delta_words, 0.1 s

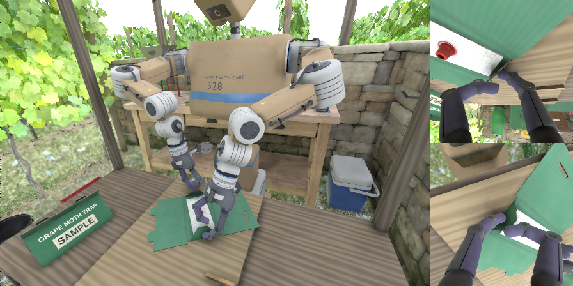R -101 438 547, 22 97 -10, 72 -23 -66, 0, tips 0 -1 146, 0 11 108. L -52 440 366, -36 90 -24, 72 11 -68, 0, tips 0 1 147, 0 -11 108. Base. Camera 469, -3 43 90, 100 6 0

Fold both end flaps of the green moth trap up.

R right 23 away 3 tipaway 1 cw 5 tipright 1t500503499i500500500 L left 30 tipnear 2 cw 5 tipright 2t500495498i500500501 B500500500
